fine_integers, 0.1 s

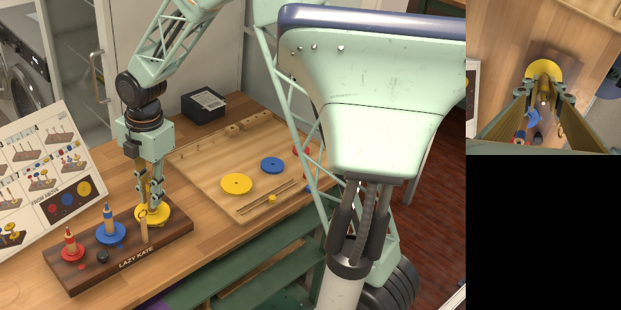R 625 128 108, 0 0 -100, -96 -27 0, 20. Base. Camera -236 603 1012, 59 -52 -62, -64 -77 4
62503,12767,10845,25032,-18979,18,2012,0,0,0

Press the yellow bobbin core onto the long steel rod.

62529,12775,10620,25027,-18978,-7,0,-1,-1,0
